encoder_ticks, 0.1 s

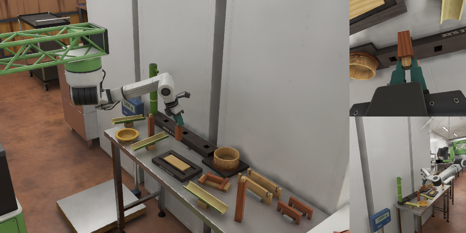R joints -60 60 78 110 -52 -92 146, 823 24 183, 36 -4 -93, 9 100 0, 15. Torso joints 507. Camera -197 -1295 1048, 54 72 -45, 80 -60 1
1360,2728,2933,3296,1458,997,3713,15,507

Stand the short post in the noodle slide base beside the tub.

1465,2742,2902,3200,1481,1013,3683,6,507
